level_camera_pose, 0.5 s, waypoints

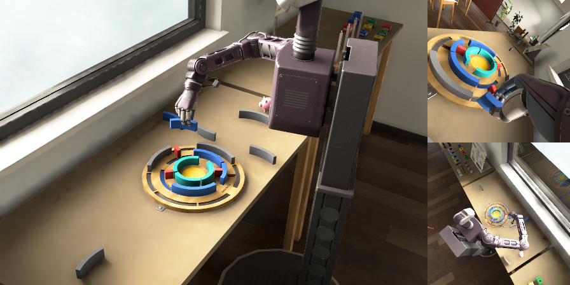R -59 936 1493, 0 100 0, -42 0 -91, 10, tips 12 27 104, 20 48 105, 5 50 105, -9 34 53, -16 30 49. Base. Camera 1847, 2 56 82, 100 -3 0
R485734623500600500458500409010t500500500i500500500m500500500r500500500l500500500 B500500500

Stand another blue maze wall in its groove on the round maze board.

R482737605500600500517500401000t502514495i498492497m499495498l501500500
